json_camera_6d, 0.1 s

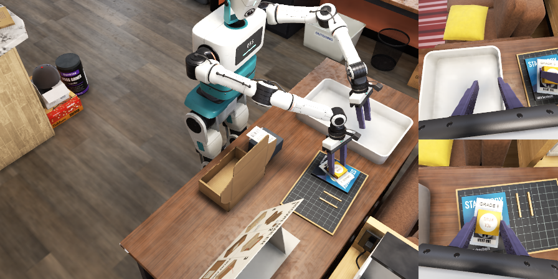R 548 118 1659, 19 80 57, -79 46 -39, 60. L 688 -78 1712, 33 78 53, -61 60 -51, 51. Base. Camera 1408, 0 -65 -76
{"right": {"position": [0.548, 0.118, 1.659], "rotation": [0.577, 0.375, -0.726, -0.795, 0.463, -0.392], "gripper": 0.060}, "left": {"position": [0.688, -0.078, 1.712], "rotation": [0.718, 0.156, -0.679, -0.614, 0.601, -0.511], "gripper": 0.051}, "base": [0.000, 0.000, 0.000]}

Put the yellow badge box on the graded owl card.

{"right": {"position": [0.549, 0.122, 1.663], "rotation": [0.578, 0.371, -0.727, -0.793, 0.463, -0.395], "gripper": 0.100}, "left": {"position": [0.688, -0.078, 1.711], "rotation": [0.718, 0.156, -0.678, -0.614, 0.601, -0.512], "gripper": 0.051}, "base": [0.000, 0.000, 0.000]}
